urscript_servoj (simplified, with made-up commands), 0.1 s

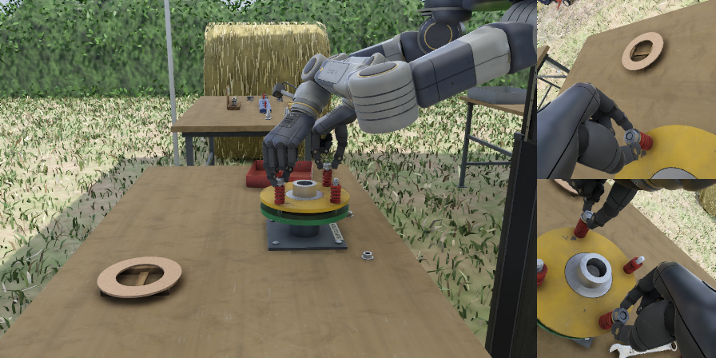R joints 30 71 -102 124 30 -94 93, 386 -58 155, 1 0 -100, 100 1 1, 8, tips 15 30 125, 15 63 126, 7 43 74, -10 40 66, -21 39 60. L joints 12 72 -88 89 38 -109 114, 503 61 155, 1 0 -100, -72 -69 0, 7, tips 15 -31 124, 15 -63 126, 7 -44 69, -9 -41 62, -21 -40 55. Torso joints 641. Base. Camera 551 992 424, -2 -96 -28, -100 3 -1
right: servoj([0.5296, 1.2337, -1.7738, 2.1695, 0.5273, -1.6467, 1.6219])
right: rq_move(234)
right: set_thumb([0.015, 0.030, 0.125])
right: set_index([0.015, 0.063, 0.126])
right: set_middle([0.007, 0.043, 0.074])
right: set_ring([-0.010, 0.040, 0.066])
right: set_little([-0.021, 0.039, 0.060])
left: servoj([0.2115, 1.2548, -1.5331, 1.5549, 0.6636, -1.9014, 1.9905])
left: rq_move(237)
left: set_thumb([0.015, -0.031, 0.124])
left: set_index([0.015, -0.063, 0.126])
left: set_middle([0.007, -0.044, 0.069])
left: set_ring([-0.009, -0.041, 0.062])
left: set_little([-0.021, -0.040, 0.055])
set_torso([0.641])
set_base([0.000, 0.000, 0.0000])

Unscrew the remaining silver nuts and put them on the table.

right: servoj([0.6839, 1.3124, -1.8287, 2.1981, 0.5810, -1.3291, 1.3213])
right: rq_move(255)
right: set_thumb([0.016, 0.037, 0.122])
right: set_index([0.016, 0.055, 0.124])
right: set_middle([0.006, 0.043, 0.074])
right: set_ring([-0.010, 0.040, 0.065])
right: set_little([-0.021, 0.040, 0.059])
left: servoj([0.3307, 1.2878, -1.6094, 1.6782, 0.6508, -1.7047, 1.7646])
left: rq_move(223)
left: set_thumb([0.015, -0.027, 0.124])
left: set_index([0.015, -0.066, 0.126])
left: set_ring([-0.010, -0.041, 0.061])
left: set_little([-0.021, -0.040, 0.056])
set_base([0.000, 0.000, 0.0002])
